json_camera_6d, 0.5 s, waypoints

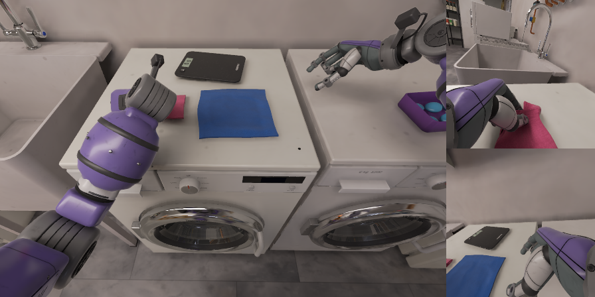R 231 -180 515, -69 45 56, 3 -76 65, 43, tips 15 7 124, 15 87 125, 6 44 74, -10 41 66. L -231 -127 581, 2 -8 100, 100 3 -2, 0, tips 18 -42 124, 16 -60 125, 6 -45 66, -10 -41 58. Camera 386, 0 -63 -77
{"right": {"position": [0.231, -0.180, 0.515], "rotation": [-0.719, -0.468, -0.514, 0.030, -0.760, 0.650], "gripper": 0.043, "thumb": [0.015, 0.007, 0.124], "index": [0.015, 0.087, 0.125], "middle": [0.006, 0.044, 0.074], "ring": [-0.010, 0.041, 0.066]}, "left": {"position": [-0.231, -0.127, 0.581], "rotation": [0.029, -0.996, -0.084, 0.999, 0.031, -0.021], "gripper": 0.000, "thumb": [0.018, -0.042, 0.124], "index": [0.016, -0.060, 0.125], "middle": [0.006, -0.045, 0.066], "ring": [-0.010, -0.041, 0.058]}}

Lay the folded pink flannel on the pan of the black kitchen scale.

{"right": {"position": [0.230, -0.180, 0.516], "rotation": [-0.719, -0.468, -0.513, 0.031, -0.759, 0.650], "gripper": 0.044, "thumb": [0.015, 0.007, 0.124], "index": [0.015, 0.087, 0.125], "middle": [0.006, 0.044, 0.074], "ring": [-0.010, 0.040, 0.066]}, "left": {"position": [-0.228, -0.135, 0.573], "rotation": [0.027, -0.997, -0.078, 0.999, 0.029, -0.025], "gripper": 0.000, "thumb": [0.022, -0.082, 0.098], "index": [0.024, -0.019, 0.099], "middle": [0.006, -0.045, 0.063], "ring": [-0.010, -0.042, 0.056]}}
